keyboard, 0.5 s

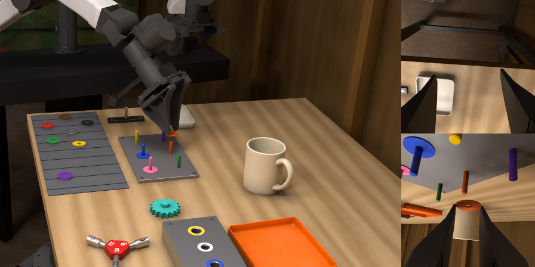R -25 608 1330, 60 69 -42, 56 2 83, 28. L -1 530 1681, 1 100 0, 88 -1 47, 75. Camera 1493, 3 42 91, 100 -7 0

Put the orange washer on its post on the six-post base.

R> a1 f6 s3 x3
